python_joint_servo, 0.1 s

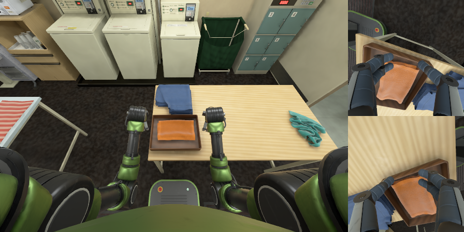R joints -5 -2 121 -14 -81 -161, 505 -212 938, 0 0 -100, -96 28 0, 51, tips 0 -34 145, 12 34 147, -12 34 146. L joints -8 -1 120 -14 -81 -161, 509 190 938, 0 0 -100, 97 24 0, 52, tips 0 35 145, 12 -34 146, -12 -34 147. Torso joints 663. Base. Head 0 57. Camera 122 0 1656, 53 0 -85, 0 -100 0
right.servo_j([-0.085, -0.033, 2.118, -0.240, -1.408, -2.817])
right.gripper.move(0.051)
right.move_thumb(0.000, -0.034, 0.145)
right.move_index(0.012, 0.034, 0.147)
right.move_middle(-0.012, 0.034, 0.146)
left.servo_j([-0.138, -0.014, 2.100, -0.247, -1.418, -2.803])
left.gripper.move(0.052)
left.move_thumb(0.000, 0.035, 0.145)
left.move_index(0.012, -0.034, 0.146)
left.move_middle(-0.012, -0.034, 0.147)
torso.move(0.663)
base.move(0.000, 0.000, 0.000)
head.move(-0.002, 0.999)

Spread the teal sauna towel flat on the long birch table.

right.servo_j([-0.178, 0.010, 2.068, -0.327, -1.438, -2.696])
right.move_thumb(0.000, -0.035, 0.145)
right.move_index(0.012, 0.033, 0.146)
right.move_middle(-0.012, 0.034, 0.147)
left.servo_j([-0.162, 0.011, 2.068, -0.249, -1.409, -2.800])
left.gripper.move(0.051)
left.move_index(0.012, -0.033, 0.146)
